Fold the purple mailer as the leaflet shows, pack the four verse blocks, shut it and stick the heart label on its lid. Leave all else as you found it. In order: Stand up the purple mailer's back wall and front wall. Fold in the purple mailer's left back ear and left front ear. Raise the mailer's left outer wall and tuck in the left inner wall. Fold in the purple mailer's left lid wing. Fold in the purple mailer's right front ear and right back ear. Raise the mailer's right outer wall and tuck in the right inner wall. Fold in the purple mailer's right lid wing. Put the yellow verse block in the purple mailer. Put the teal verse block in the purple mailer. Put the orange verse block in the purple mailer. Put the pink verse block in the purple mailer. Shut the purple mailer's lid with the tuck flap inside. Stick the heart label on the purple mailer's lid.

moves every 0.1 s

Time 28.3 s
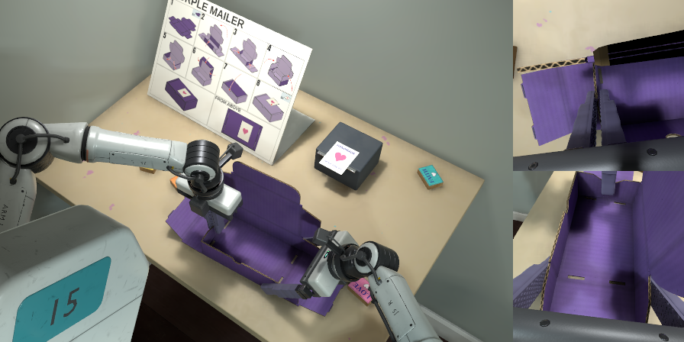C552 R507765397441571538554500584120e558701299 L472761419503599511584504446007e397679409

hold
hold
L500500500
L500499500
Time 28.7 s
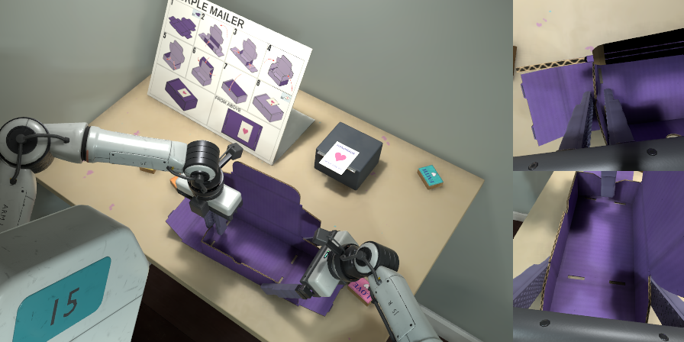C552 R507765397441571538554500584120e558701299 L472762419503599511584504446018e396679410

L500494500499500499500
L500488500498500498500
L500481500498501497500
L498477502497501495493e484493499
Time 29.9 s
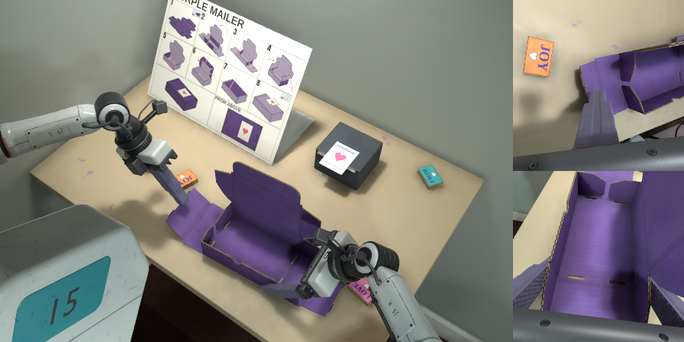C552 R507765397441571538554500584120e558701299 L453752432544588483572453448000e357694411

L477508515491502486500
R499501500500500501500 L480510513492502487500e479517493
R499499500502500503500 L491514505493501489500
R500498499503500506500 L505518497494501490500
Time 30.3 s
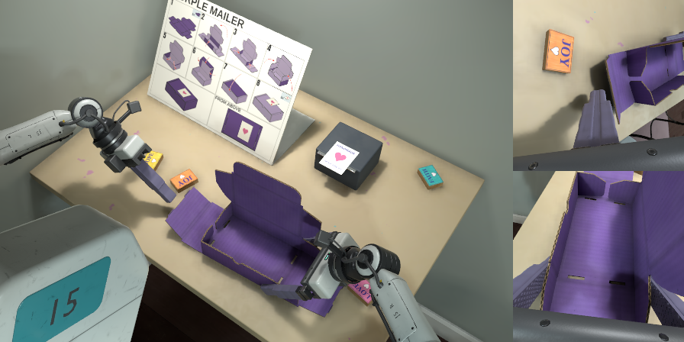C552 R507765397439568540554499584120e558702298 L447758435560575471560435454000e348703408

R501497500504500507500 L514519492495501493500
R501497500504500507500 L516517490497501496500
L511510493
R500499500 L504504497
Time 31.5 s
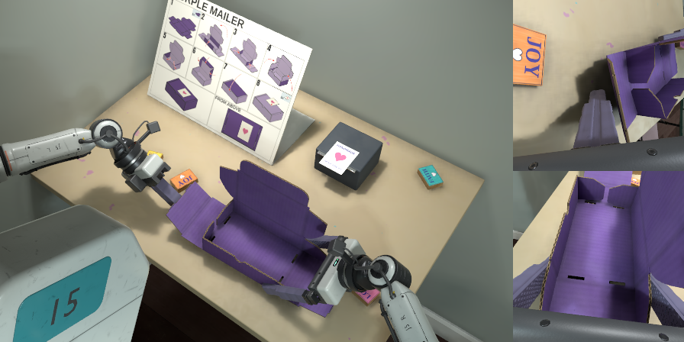C552 R507763397433560543554500584120e560709294 L459765428563571468556430455000e352707411

R499502500497500496500 L509494494
R498503500496500493500e496484509 L506490496501499501500
R498504500495500492500 L508488495502499502500e505489501
R499504501496499493500 L513487491
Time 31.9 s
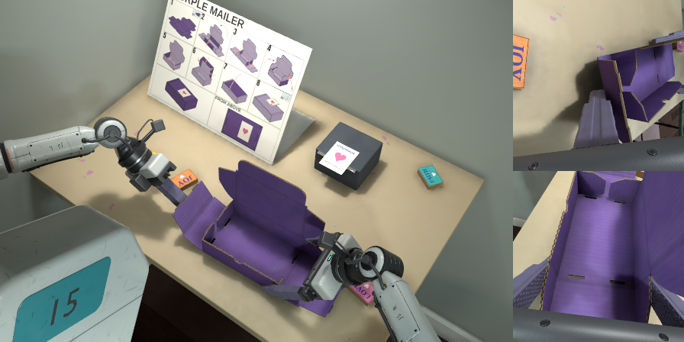C552 R507765397439569540554500584122e559703297 L462760426562573470558432455000e354704411

R498502501497499496500 L516487489501501501500
L516488490501501502500
L513487491
L510487493500500500516
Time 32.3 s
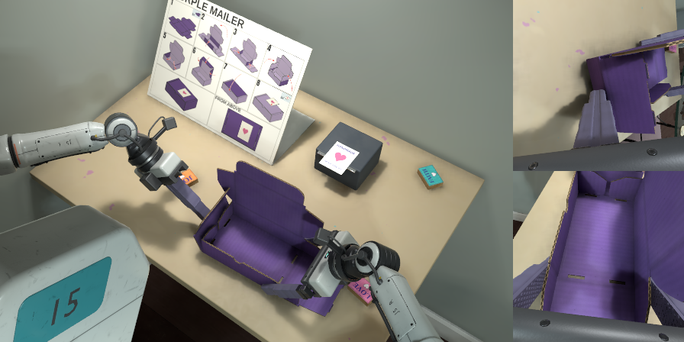C552 R507765397440571538554500584121e558701299 L468755422560574471559434454000e358700412

R499501500500500500500 L506491496500500500500
L503495498501500501529
L504496498502500502500
L506497496502500503504
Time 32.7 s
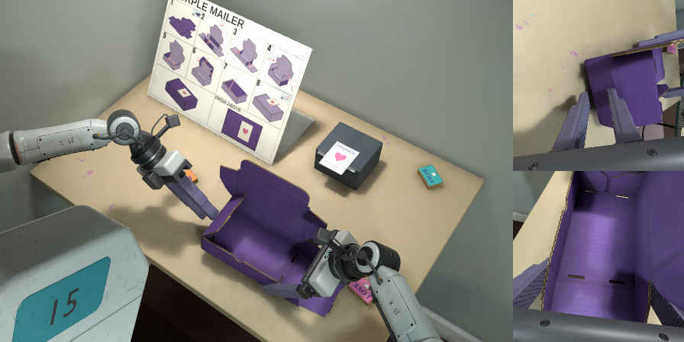C552 R507764397440571538554500584121e558701299 L469753421558577473561437453032e360698413

L509499494502500504500
L511502492503499506505
R496502501 L511504492505499507500
L510506492506499509504
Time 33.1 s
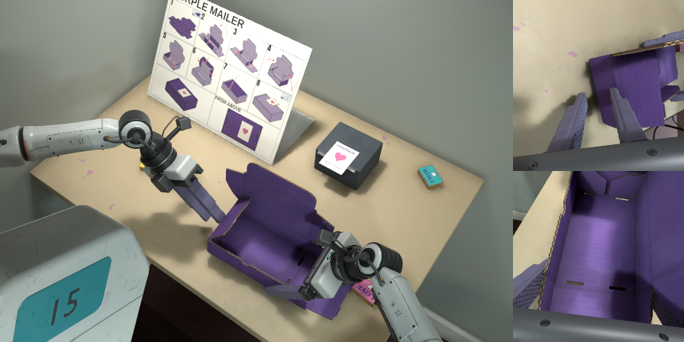C552 R508765397441571539554500584121e558701298 L472754420550584479568446450037e365694413

L510507492506500510500e525481500
L509509493506500510500e526480499
L506509495508499512500e528481498
L504508496509499513496e531481497
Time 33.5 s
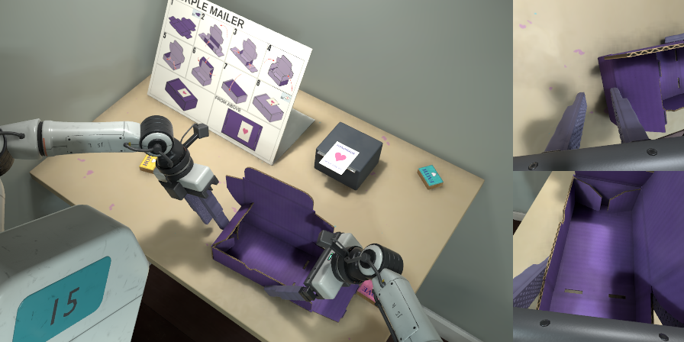C552 R509765397441571539554499584121e558701298 L473757419533594490578467446037e375686413

L506507496509499513500
L507510495509499514500
L507516496509499514500
L506523496508498514500
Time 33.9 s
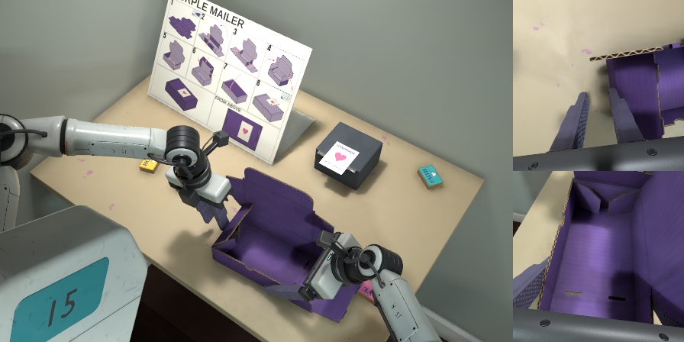C552 R508765397441570540555499584121e558701298 L473757419514599505584491446030e388677410

L506526495506499512500
L506524494504500509500
L506519495501501505500
L504515495499501502488
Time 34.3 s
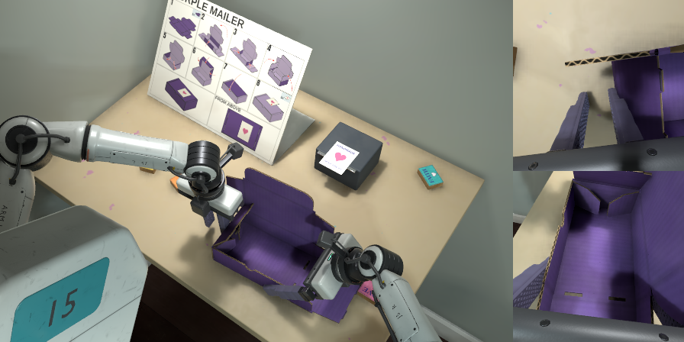C552 R508765397440570540555500583121e558701298 L473761419503599512585503447030e398676407

L502512496
L500508498499501501478
L499506499
L496501503
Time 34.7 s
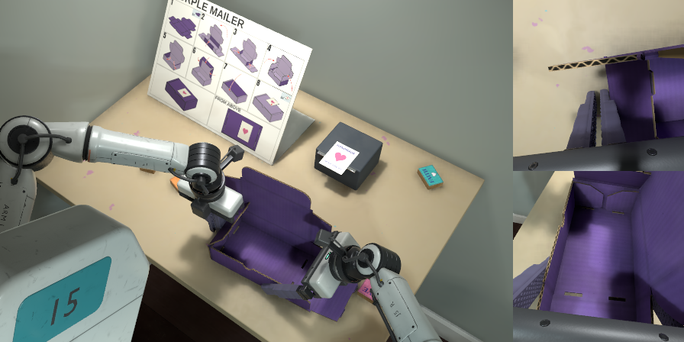C552 R507765397440570539554500584121e558701298 L473763419503599511584503446007e398676408

L497499502
L499497501
hold
L500498500
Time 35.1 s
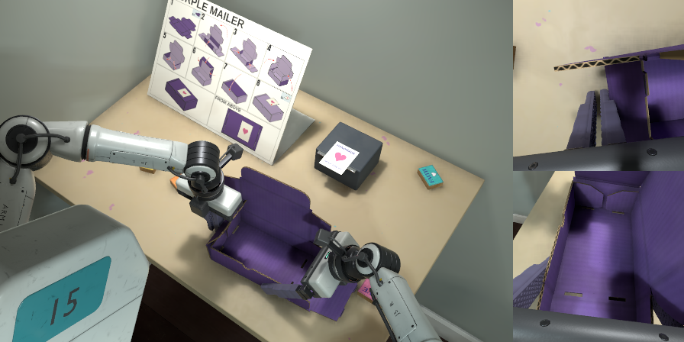C552 R507764397440570539554500584121e558701298 L472762419503599511584504446007e397676408

L500498500
hold
hold
hold
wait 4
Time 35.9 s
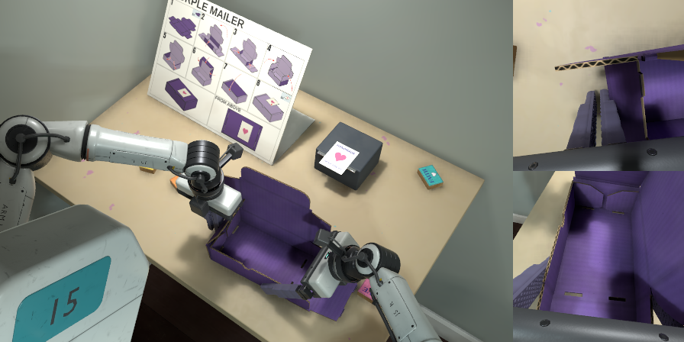C552 R507765397440570539554500584121e558701298 L472762419503599511584504446007e397676408

R500502500499500499495 L501496500495501493500e484501503
L501491500491502487500e468506507
R500502500499500498495 L500489500490502485500
L501490499490502485500
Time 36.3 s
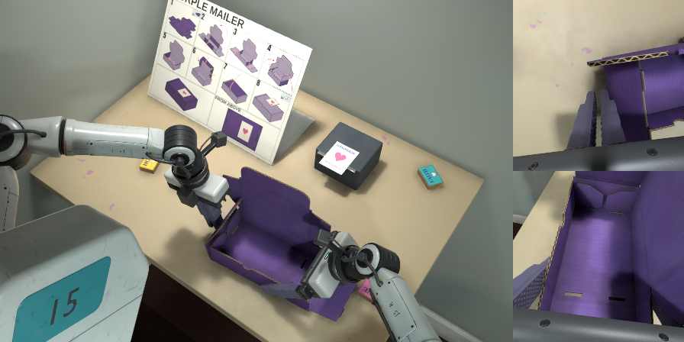C552 R507765397440570539554500584120e558701298 L472758419521598499582482445007e387678410

R498502501 L500490500490502484500
R496502502 L498490501490502484500
R493502504 L497490502490502485500
R492502505 L496492502490502485511
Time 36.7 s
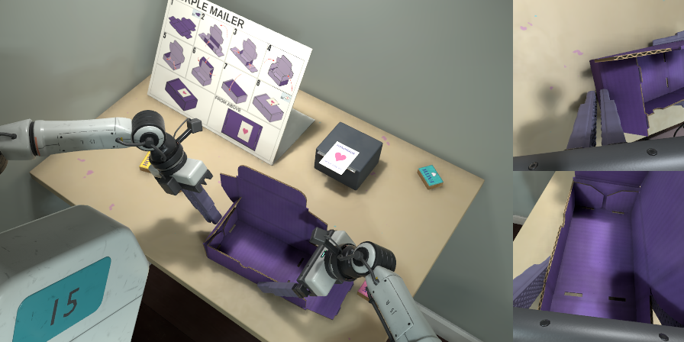C552 R504765398440570539554500584120e558701299 L471753420543589483573455448007e371687413

R492502505 L495495503491502486500
R492502505 L496497503492501487522
R494502504 L499499501494501491500
R496502503 L503500498497501496512
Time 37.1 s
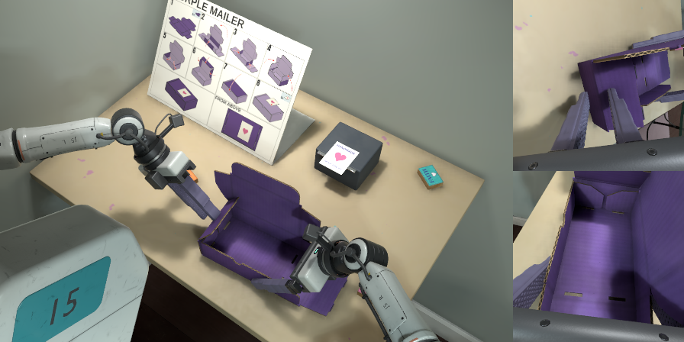C552 R502765400440570539554500584120e557701302 L470752421556578474563439452033e362696413

R498502502 L507501496500500501500
L508501495502499503500e511490501
L505501496
L502501498
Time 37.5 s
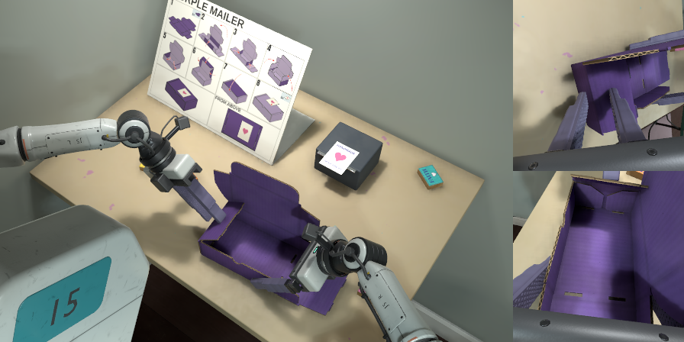C552 R501765400440570539554500584120e557701302 L473752419555580476564441451033e364694413

hold
hold
hold
L503504498503500505504
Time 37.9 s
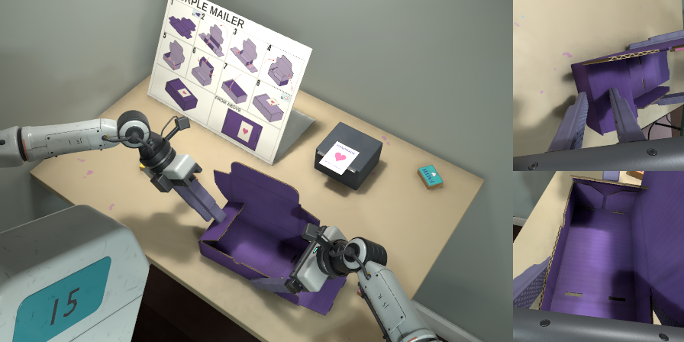C552 R501765400440570539554500584120e557701302 L473752419554581476565442451033e364694413

L506507497505499509506
L506508497506499511500
L503509498507499512505
L500510499509498513500
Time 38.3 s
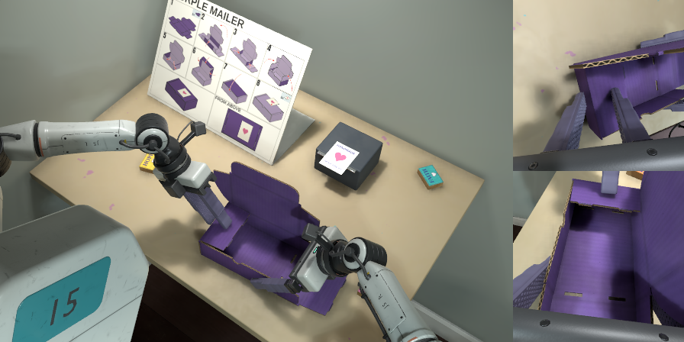C552 R501765400440569539554500584120e557701302 L474755418540590485574458447039e373688413

L499511501510498515494
L499510501510498516500e534478493
L500509501510498516500
L500510501510498515500
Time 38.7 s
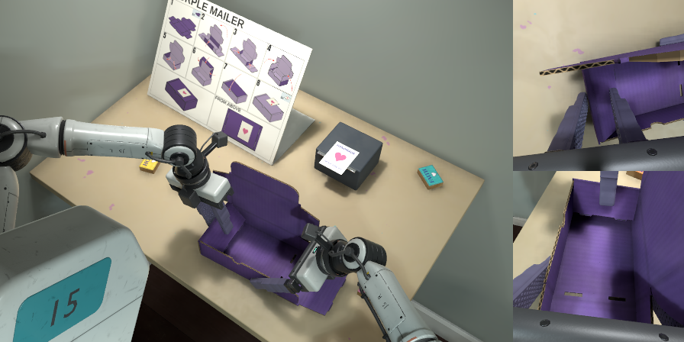C552 R501765401440570539554500584120e557701303 L475759418519598500582484445033e386679410

L499513501510498514500
L499515501508498512500
L500514501506499509494
L499509502503500505500
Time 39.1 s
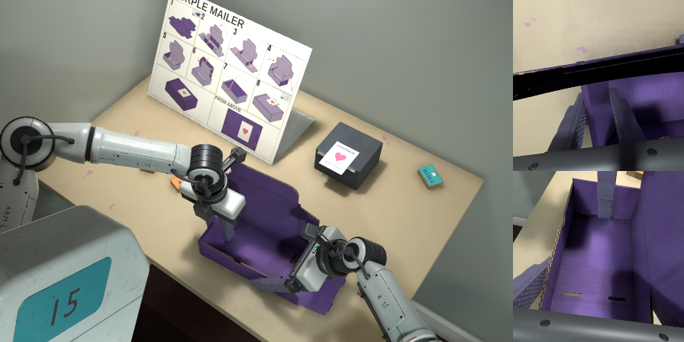C552 R501765401440569539554500584120e557701303 L474764418503599510584503446034e399676407

L498502502501500502484
L498499502
L498497501500500500491
L496496502
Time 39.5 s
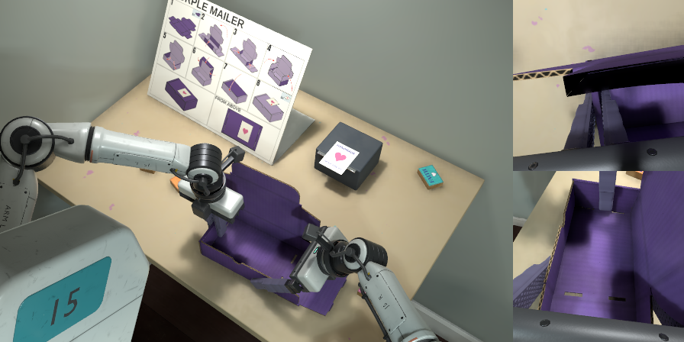C552 R501765401440569539554500584120e557701302 L472764419502599510584504447010e399676407

L498495501500500499497
L499494501
L500494500
L501494500501501501500
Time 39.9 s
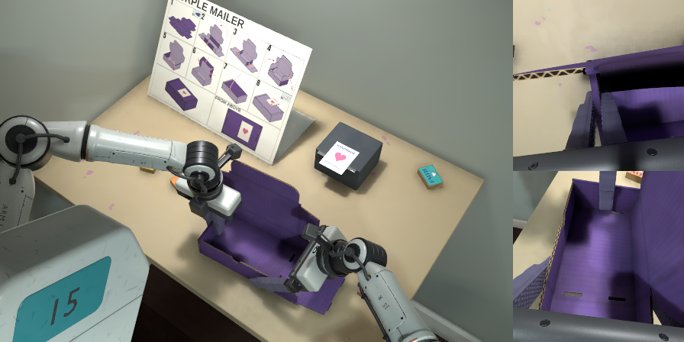C552 R501764401439568540554499584120e557702302 L472763419503599510585503447009e397676408

R502504499497500497500 L501495500
hold
hold
hold
L500501500500501499500
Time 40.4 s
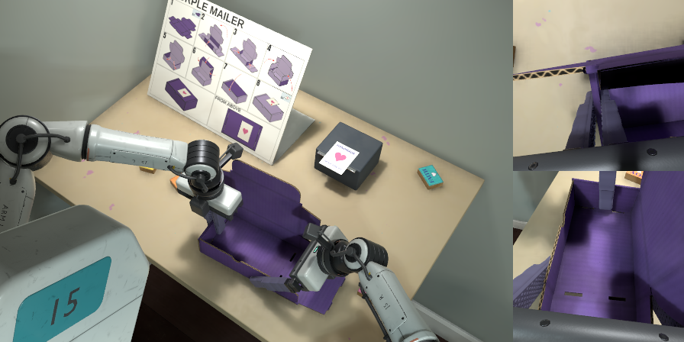C552 R501764401439568540554500584120e557702302 L472762419503599510584503447009e398676407

L500505500499501498500
L499509500
R501503499 L499510500e500501501
L499512500500500500500e502501500
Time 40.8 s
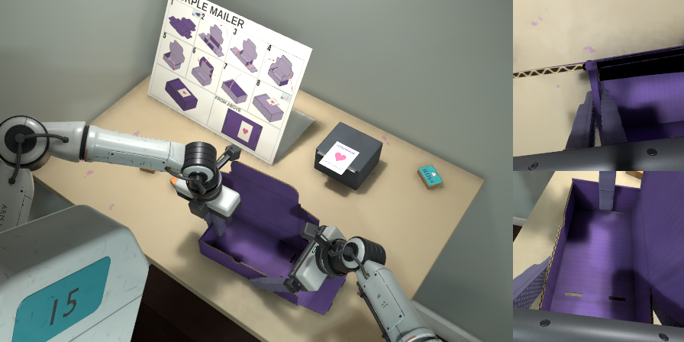C552 R501765401440570539555500584120e557701303 L472764419506599509584500446009e396677408

L499515500
L498515500
L498513499
hold
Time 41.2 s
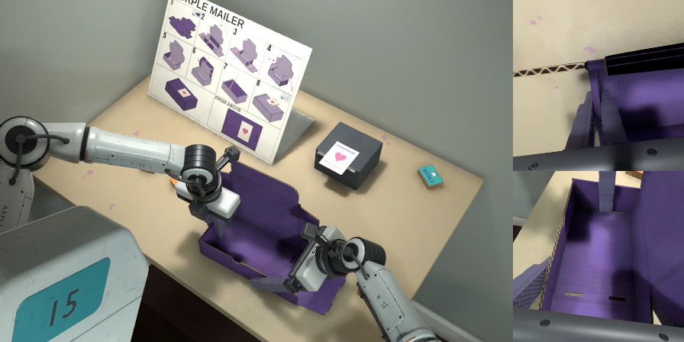C552 R501765401440570539555500584120e557701303 L473766420506599510585500447009e397677408

hold
L497497500500501503500
L496486501501501504504
L497485501
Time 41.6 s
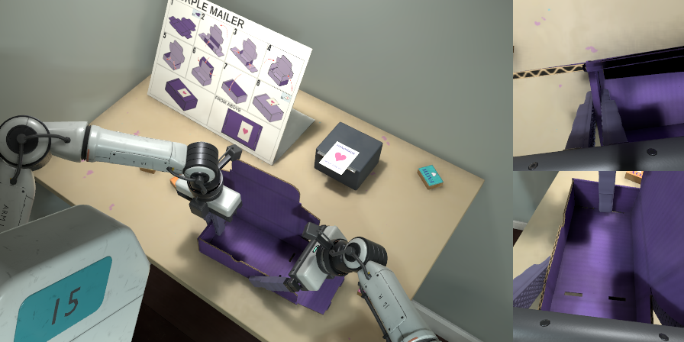C552 R501764401438568540554500584120e557702302 L472763420503599511585503447010e397676408

L498490500
hold
hold
L498500501500500501500
L497500502
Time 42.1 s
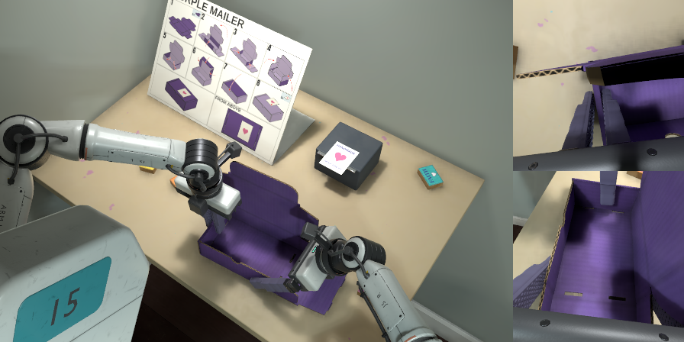C552 R501765401440570539554500584120e556701303 L472761420503599511584503446013e397675407

L497502502
L498504502
L498506501
L499508501
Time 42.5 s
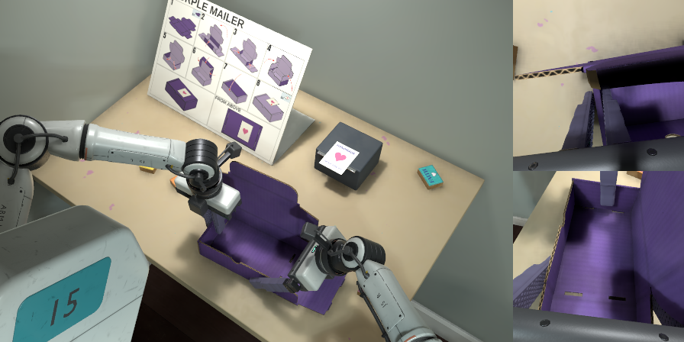C552 R501765401440570539554500584120e556701303 L472762420503599511584503446013e397675407

L499509500
L500508500
L500507500
L501507500
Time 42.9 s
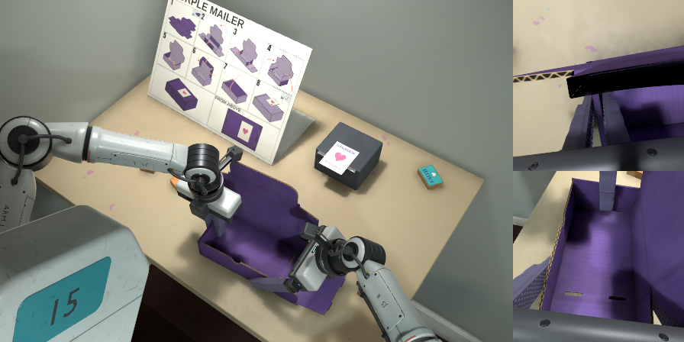C552 R501765401440570539554500584120e556701303 L472765420503599511584503446013e398677408

L500508499
L500507499
L500504500
hold
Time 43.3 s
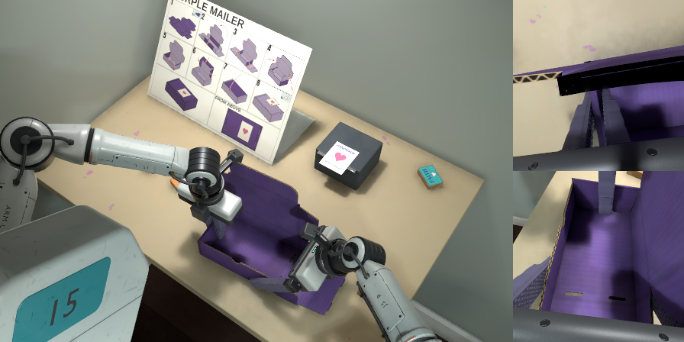C552 R501765401440570539554500584120e556701303 L472766419503599511584503446013e398677408

L500504500500500501500
hold
L500503500500500500507
hold
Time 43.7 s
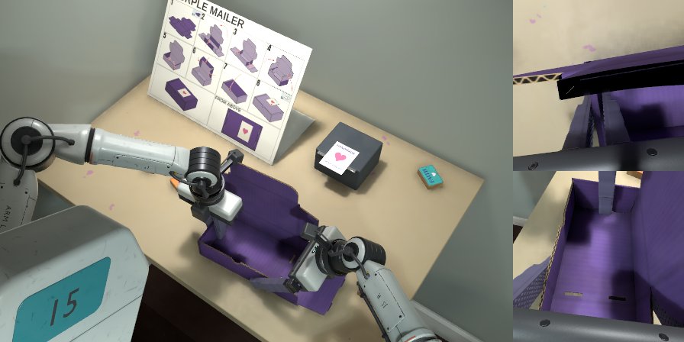C552 R501765401440570539554500584120e556701303 L472766419503599511584504446013e399677408

hold
hold
hold
hold
L502501499
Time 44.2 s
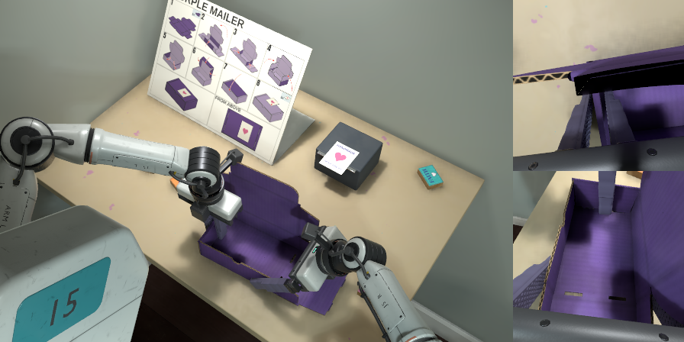C552 R501765400440570539554500584120e557701303 L472766420502599511584504447019e398677408

L502487499499501498500
L502471498498501496500e488488496
L499463496
L498465494499500500480
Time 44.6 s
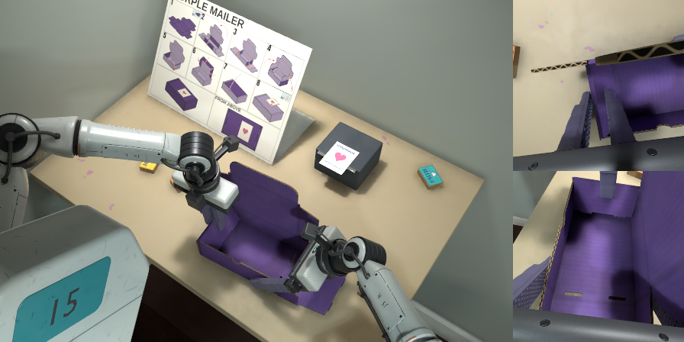C552 R501765401440570539554500584120e557701303 L472755418506599509584500446020e395673407

L500480498495500504500
L505495503491500506500
L505506503493500504500
L502509501
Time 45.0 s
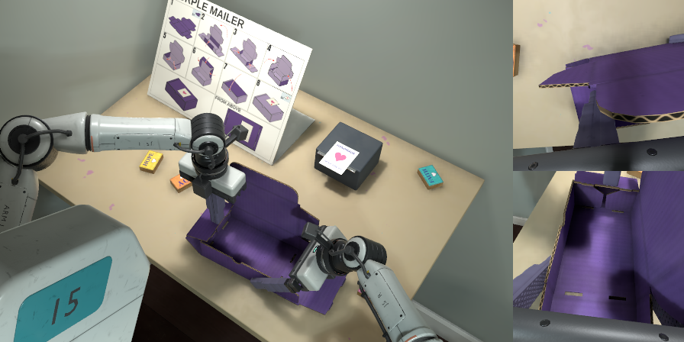C552 R501765401440570538554500584120e556701303 L473752419500600500584500446000e399675407

L500510500
L500511500
L500513501
L500516501
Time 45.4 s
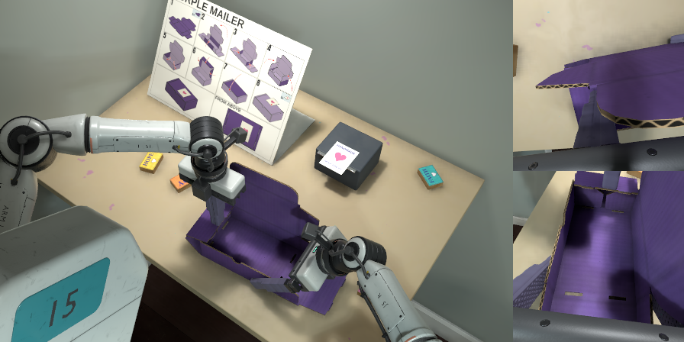C552 R501765400440570539554500584120e556701303 L473754419501600500584499446000e399676407

hold
hold
L499507501
L499497501501500499530
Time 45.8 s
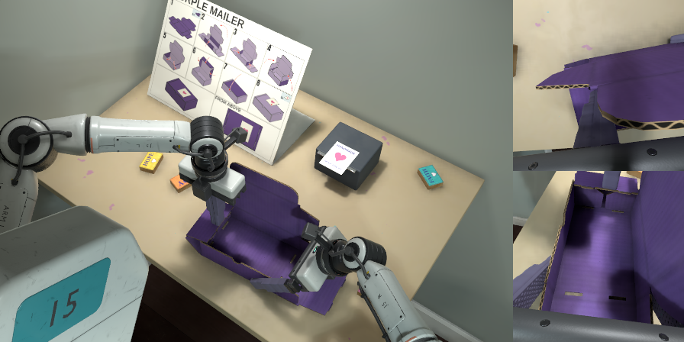C552 R501765400440570539554500584120e556701303 L473754419501600500584499446000e399676407

L497487503500500492500e478492500
L494478504499500485540e460494503
L491483506497501483540e451505506
L489492507494501483540e451515507
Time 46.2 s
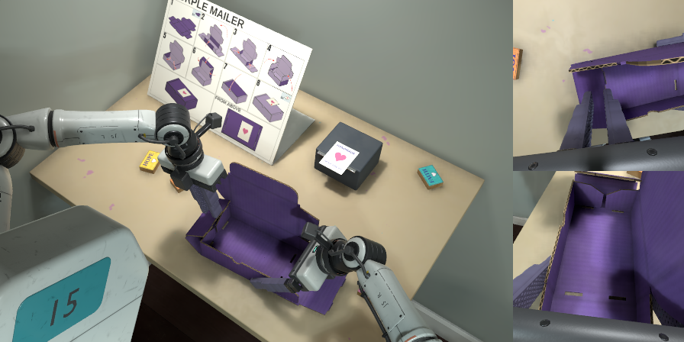C552 R501765401440570538554500584120e556701303 L470747421522598497581480445027e384675408

L490500507492501484540e458520507
L493504505493502487534
L497504502496501493500
L500502500498500498500
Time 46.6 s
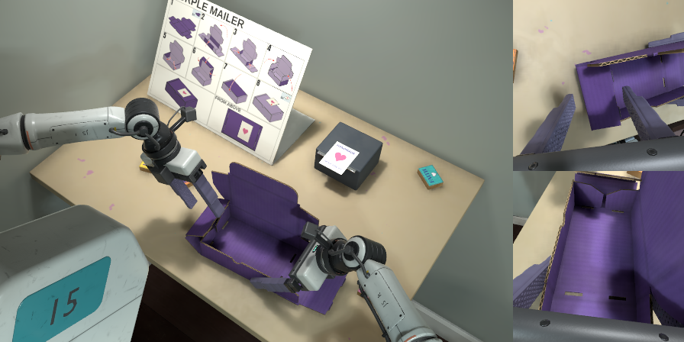C552 R501765401440570538554500584120e556701303 L467748422537592488576463447072e370683411

L501500500
hold
L499501500499500499482
L497505501496501493500
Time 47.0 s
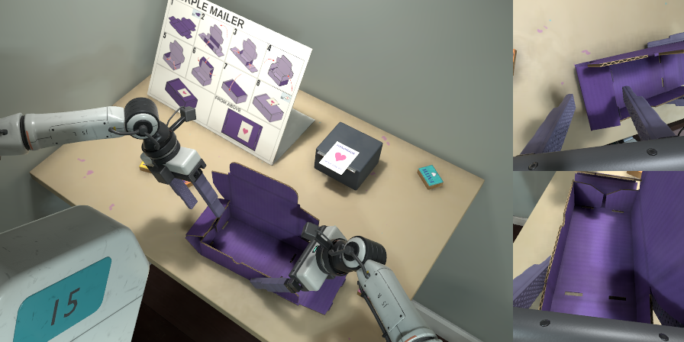C552 R501765401440570538554500584120e556701303 L468748422539591487575461447072e370683411

L496510503492502488478
L497513503491502486500
L500513500491502487500
L504511497493501489500
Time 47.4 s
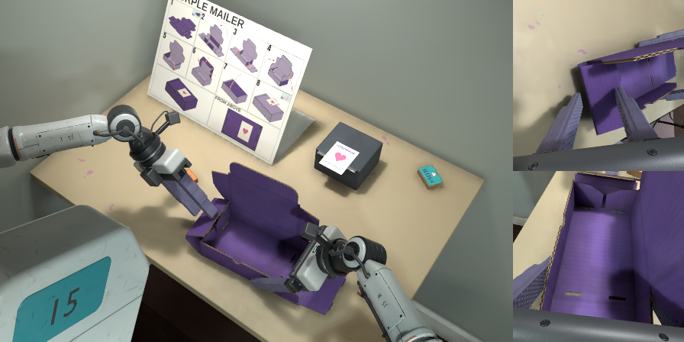C552 R501765401440570538554500584120e556701303 L467753423555579474564440452050e361695412

L507507496495501491500
L510501494497501495500
L512497492498500498496
L513495491500499500500
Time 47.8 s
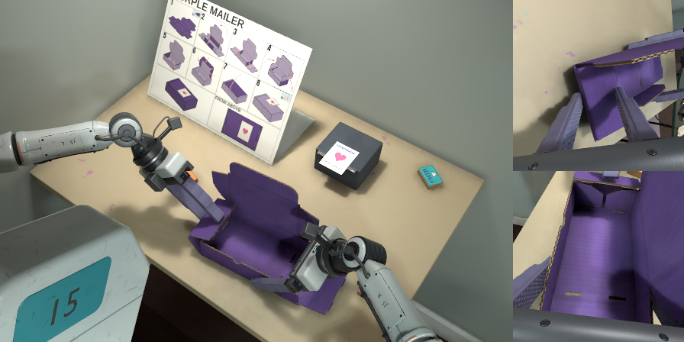C552 R501765401440570538554500584120e556701303 L471753420560574471559434454050e360698413

L511497492502500503490e512487501
L508500495505499508500e518481501
L505503497507498512500
L502507498509499514500
